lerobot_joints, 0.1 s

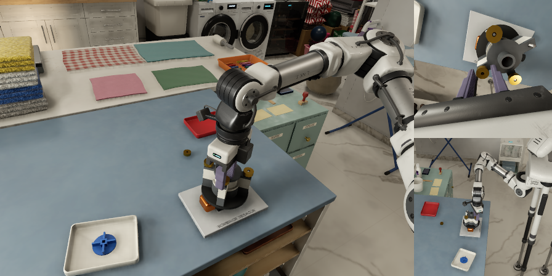R joints 31 109 -84 127 -71 83 65, 547 214 144, 0 0 -100, 51 -86 0, 33. Torso joints 678. Base. Camera 189 476 582, 70 -40 -60, -45 -89 7
{"j1.pos": 31.3, "j2.pos": 108.7, "j3.pos": -84.1, "j4.pos": 126.9, "j5.pos": -71.4, "j6.pos": 83.3, "j7.pos": 64.5, "grip.pos": 30, "t1.pos": 677.9, "forward.pos": 0.0, "left.pos": 0.0, "turn_left.pos": 0.0}

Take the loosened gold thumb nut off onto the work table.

{"j1.pos": 31.4, "j2.pos": 108.7, "j3.pos": -84.1, "j4.pos": 126.9, "j5.pos": -71.4, "j6.pos": 83.1, "j7.pos": 64.7, "grip.pos": 0, "t1.pos": 677.9, "forward.pos": -0.2, "left.pos": 0.1, "turn_left.pos": 0.0}
